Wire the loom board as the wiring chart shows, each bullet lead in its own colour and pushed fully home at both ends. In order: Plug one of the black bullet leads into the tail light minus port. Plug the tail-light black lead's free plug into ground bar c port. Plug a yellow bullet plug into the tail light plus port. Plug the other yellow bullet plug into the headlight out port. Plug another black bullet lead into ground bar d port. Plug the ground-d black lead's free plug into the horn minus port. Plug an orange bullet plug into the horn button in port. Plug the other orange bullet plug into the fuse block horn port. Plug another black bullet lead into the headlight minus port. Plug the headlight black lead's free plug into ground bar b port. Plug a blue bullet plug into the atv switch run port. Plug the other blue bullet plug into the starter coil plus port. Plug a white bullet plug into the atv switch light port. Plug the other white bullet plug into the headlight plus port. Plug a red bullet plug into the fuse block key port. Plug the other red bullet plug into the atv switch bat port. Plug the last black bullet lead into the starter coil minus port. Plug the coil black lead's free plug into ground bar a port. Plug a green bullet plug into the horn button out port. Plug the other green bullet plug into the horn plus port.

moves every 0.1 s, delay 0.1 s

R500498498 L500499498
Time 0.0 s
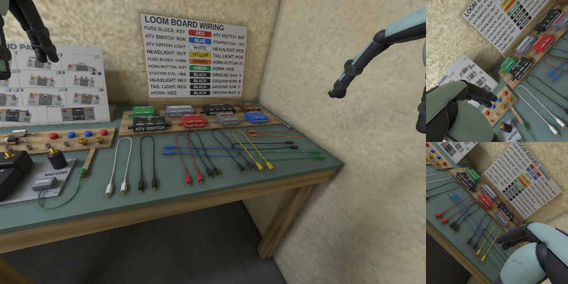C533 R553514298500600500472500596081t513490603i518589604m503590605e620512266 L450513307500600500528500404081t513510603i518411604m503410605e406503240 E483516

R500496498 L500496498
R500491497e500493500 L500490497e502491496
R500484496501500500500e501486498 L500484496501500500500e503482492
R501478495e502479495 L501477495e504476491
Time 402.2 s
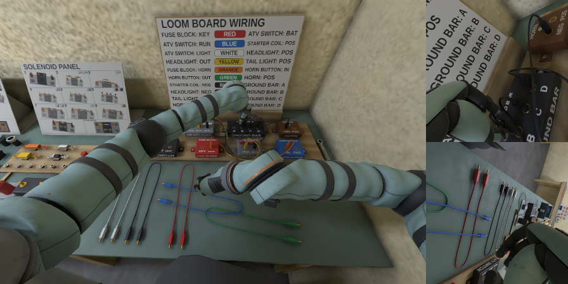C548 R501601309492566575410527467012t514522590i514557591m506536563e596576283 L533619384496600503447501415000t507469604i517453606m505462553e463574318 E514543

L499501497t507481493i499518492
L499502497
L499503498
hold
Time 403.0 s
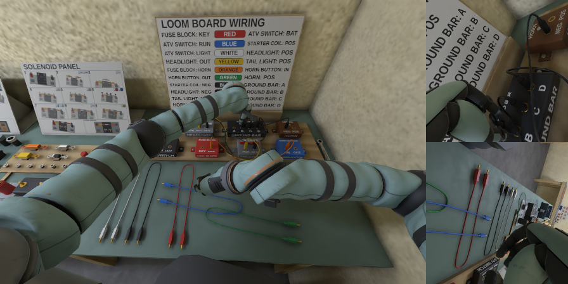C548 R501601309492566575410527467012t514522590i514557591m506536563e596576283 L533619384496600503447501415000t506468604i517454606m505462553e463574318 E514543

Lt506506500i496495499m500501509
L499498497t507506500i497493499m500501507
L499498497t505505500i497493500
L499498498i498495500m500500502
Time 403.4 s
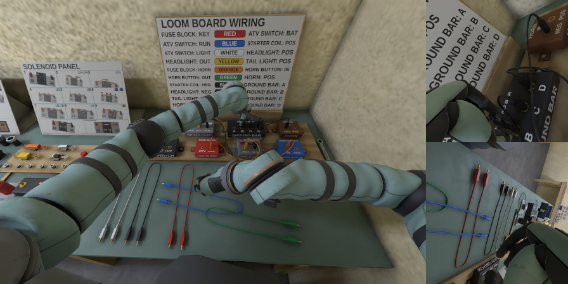C548 R501601309492566575410527467012t514522590i514557591m506536563e596576283 L533619383496600503447500415005t512474604i514448605m505463561e462574318 E514543

Lt500501500i499498500
Li500501500
Lt499499500i500501500
L500498498
L503499496
L505501495
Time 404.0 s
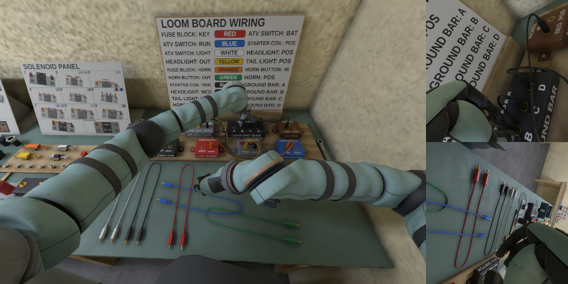C548 R501601309492566575410527467012t514522590i514557591m506536563e596576283 L533619383496600503447500415008t513475604i513446605m506463562e462574318 E514543

L505501493
L504501491
L501500489
L499500489
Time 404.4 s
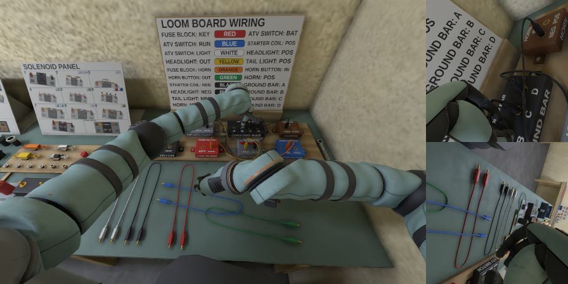C548 R501601309492566575410527467012t514522590i514557591m506536563e596576283 L535620381496600503447500415008t513475604i513446605m505463562e463575318 E514543

L499500489
L499499490m499501500
hold
hold
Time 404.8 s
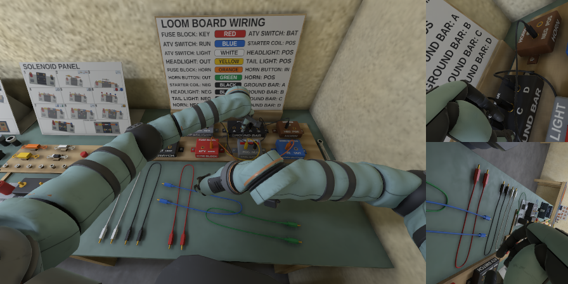C548 R501601309492566575410527467012t514522590i514557591m506536563e596576282 L535620377496600503448500415008t513475604i513446605m505463563e460576317 E514543

Lm500501499
Li500501500
Lm500502498
hold
hold
Li500501500
Lm500501499
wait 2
L500491497
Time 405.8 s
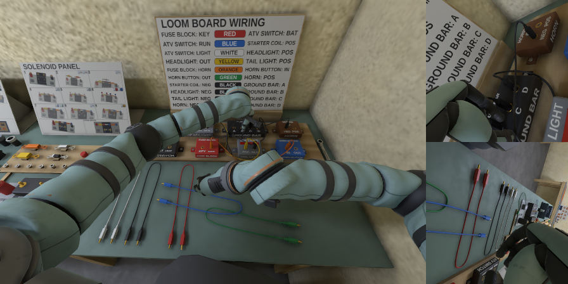C548 R501601309492566575410527467012t514522590i514557591m506536563e596576283 L535620377496600503447500415007t513475604i513447605m505464562e460577317 E514543

L500482496
L499478497m500500499
L499479500m500499500
L500487500i500499500m500499501
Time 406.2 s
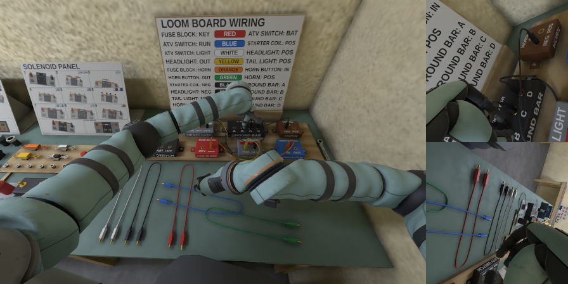C548 R501601309492566575410527467012t514522590i514557591m506536563e596576283 L535614376496600503447501415007t513475604i513447605m505464561e459574319 E514543

L500494500
Le500496501
hold
hold
